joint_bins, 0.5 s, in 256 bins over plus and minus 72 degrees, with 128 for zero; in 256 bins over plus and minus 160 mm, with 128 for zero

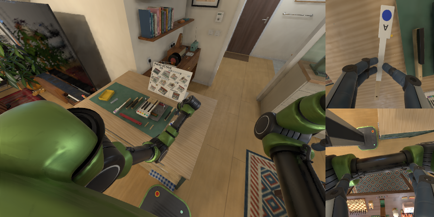R joints -3 76 130 -2 114 2, 270 -208 1447, 0 0 -100, 100 0 0, 126, tips 0 -75 146, 12 74 147, -12 74 147. L joints -12 26 88 -40 -101 -114, 629 178 965, 1 0 -100, 39 92 0, 8, tips 0 14 144, 12 -11 147, -12 -11 146. Torso joints 659. Base. Head 30 48. Camera 103 38 1663, 58 33 -75, 50 -87 0

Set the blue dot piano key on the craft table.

128 128 128 128 128 128 255 128 128 128 128 128 128 128 128 128 128 125 120 129 137 134 0 128 128 128 128 128 128 128 128 128 128 128 128 128 128 128
